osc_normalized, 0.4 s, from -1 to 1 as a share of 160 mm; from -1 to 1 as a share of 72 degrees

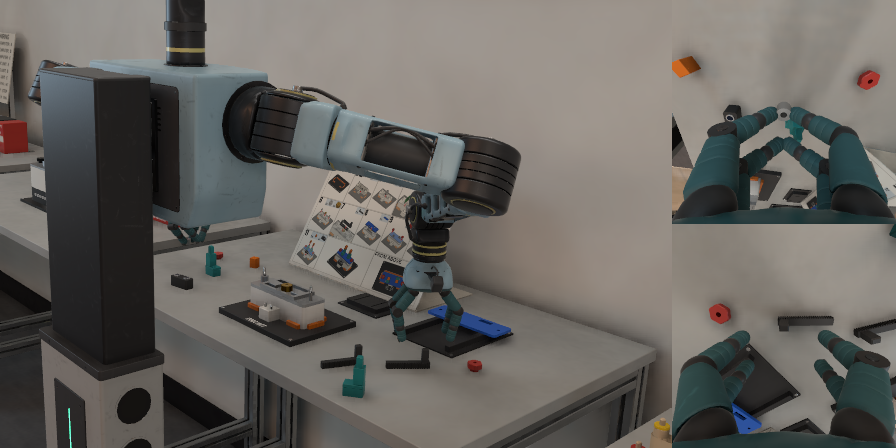R 394 -231 882, 0 0 -100, -80 60 0, 70, tips 19 -43 131, 19 43 131, -19 43 131, -19 -43 131. L 351 452 905, 6 -19 -98, 96 26 1, 9, tips 19 12 130, 19 -13 130, -19 -6 128, -19 5 128. Base. Camera -663 -1141 1422, 66 71 -25, 74 -67 4

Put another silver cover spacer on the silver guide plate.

[0.003, 0.000, -0.001, 0.000, 0.000, 0.000, -0.26, 0.000, 0.000, 0.000, 0.000, 0.000, 0.000, 0.000, 0.000, 0.000, 0.000, 0.000, 0.000, 0.255, -0.585, 0.060, 0.000, -0.002, -0.043, 1.00, 0.000, 0.041, 0.017, 0.000, -0.069, 0.040, 0.000, -0.061, 0.034, 0.000, 0.064, 0.035, 0.000, 0.000, 0.000]
